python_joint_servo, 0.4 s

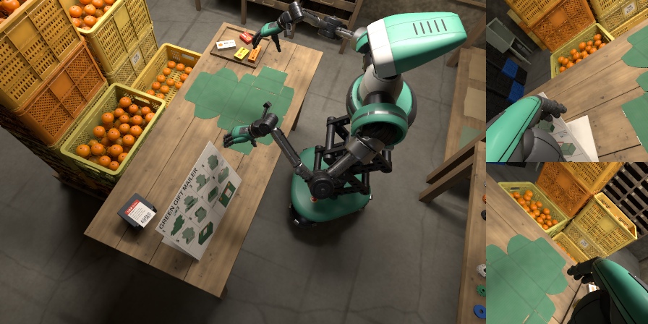R joints 62 44 -32 114 49 -103 40, 512 -209 339, 0 0 -100, 100 0 0, 96, tips 15 -12 123, 21 106 124, 4 106 125, -13 107 122, -28 104 102. L joints 40 37 -13 110 36 -96 22, 537 268 256, 0 0 -100, -100 0 0, 96, tips 15 12 123, 21 -106 124, 4 -106 125, -12 -107 122, -28 -104 102. Torso joints 289. Base. Camera 406 939 1409, 8 -45 -89, -98 -20 1
right.servo_j([1.080, 0.772, -0.554, 1.987, 0.863, -1.800, 0.701])
right.gripper.move(0.096)
right.move_thumb(0.015, -0.012, 0.123)
right.move_index(0.021, 0.106, 0.124)
right.move_middle(0.004, 0.106, 0.125)
right.move_ring(-0.013, 0.107, 0.122)
right.move_little(-0.028, 0.104, 0.102)
left.servo_j([0.694, 0.652, -0.230, 1.920, 0.627, -1.683, 0.390])
left.gripper.move(0.096)
left.move_thumb(0.015, 0.012, 0.123)
left.move_index(0.021, -0.106, 0.124)
left.move_middle(0.004, -0.106, 0.125)
left.move_ring(-0.012, -0.107, 0.122)
left.move_little(-0.028, -0.104, 0.102)
torso.move(0.289)
base.move(0.000, 0.000, 0.000)

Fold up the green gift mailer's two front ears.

right.servo_j([1.084, 0.768, -0.558, 1.987, 0.860, -1.803, 0.703])
left.servo_j([0.691, 0.654, -0.226, 1.918, 0.630, -1.681, 0.388])
base.move(-0.011, -0.050, -0.027)
